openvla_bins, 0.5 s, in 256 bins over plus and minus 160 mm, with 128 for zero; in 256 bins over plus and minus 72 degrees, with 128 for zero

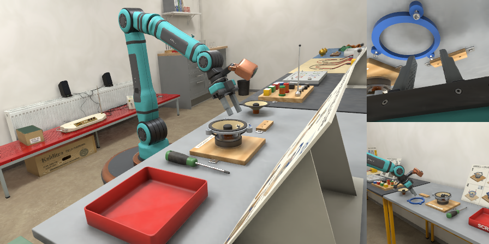R 199 -44 1059, 41 90 -14, 77 -26 59, 41. Camera 346, -8 -95 -30

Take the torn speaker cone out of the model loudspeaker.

97 116 42 128 137 131 94
